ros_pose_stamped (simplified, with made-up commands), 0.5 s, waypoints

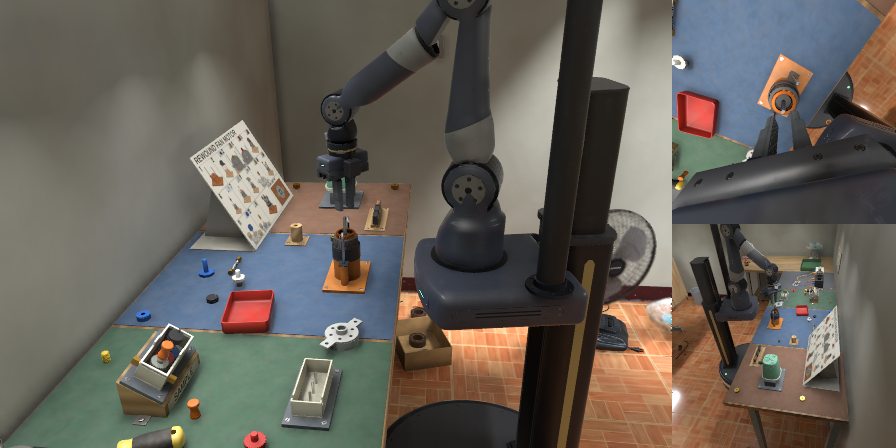R 325 -109 196, 0 -1 -100, -82 -57 1, 20. Base. Camera 344 1082 668, 0 -92 -40, -100 2 -5
pose: {position: {x: 0.3251, y: -0.1086, z: 0.1958}, orientation: {x: 0.887, y: -0.462, z: 0.001, w: 0.004}}
gripper: {position: 0.0204}
base: {forward: 0.0000, left: 0.0000, turn_left: 0.000}

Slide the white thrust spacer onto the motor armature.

pose: {position: {x: 0.3249, y: -0.1096, z: 0.1958}, orientation: {x: 0.887, y: -0.461, z: 0.001, w: 0.003}}
base: {forward: 0.0060, left: 0.0330, turn_left: 0.000}
